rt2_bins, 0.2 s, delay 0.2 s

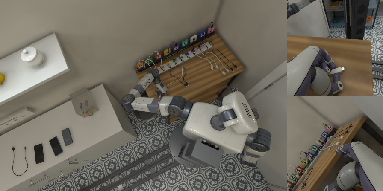R 416 -87 841, -3 100 2, 100 3 1, 96, tips 15 -12 123, 21 106 124, 4 106 125, -13 107 122, -28 104 102. L 200 408 816, -43 3 -90, 8 100 0, 3, tips 19 -33 106, 18 -60 107, 7 -44 74, -10 -40 66, -22 -39 59. Base. Camera -201 157 2256, 23 25 -94, 42 -90 -13

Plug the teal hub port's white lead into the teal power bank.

0 128 128 128 128 128 128 0 128 128 128 128 128 128 128 128 128 128 128 128 128 128 128 128 128 128 128 128 128 255 129 123 126 129 131 125 128 128 126 128 128 125 129 128 127 128 128 128
